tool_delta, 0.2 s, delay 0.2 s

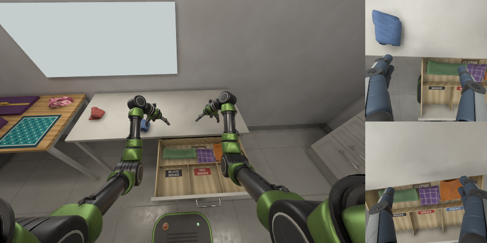R 174 658 590, 0 98 20, 100 0 0, 126, tips 0 -75 146, 12 74 147, -12 74 146. L -170 658 555, 0 98 20, 100 0 0, 126, tips 0 75 145, 12 -74 146, -12 -74 146. Base. Head -3 49. Camera 1606, 0 75 66, 100 0 0

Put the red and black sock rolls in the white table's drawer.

R500502500t500501500i500500501m500500501 L500502499t500500500i500500500m500500500 B509518500 E499501
